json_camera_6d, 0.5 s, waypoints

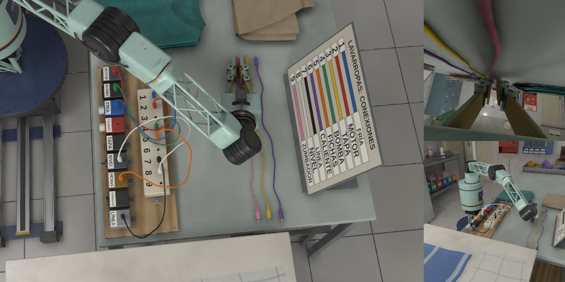R 82 -244 1860, -1 -77 64, -100 -2 -4, 11. Base. Camera 1686, 4 -34 -94
{"arm": {"position": [0.082, -0.244, 1.860], "rotation": [-0.040, 0.643, 0.764, -0.999, -0.019, -0.037], "gripper": 0.011}, "base": [0.000, 0.000, 0.000]}

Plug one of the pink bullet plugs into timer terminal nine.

{"arm": {"position": [0.036, -0.205, 1.722], "rotation": [0.484, 0.694, 0.533, -0.873, 0.337, 0.353], "gripper": 0.000}, "base": [0.000, 0.000, 0.000]}
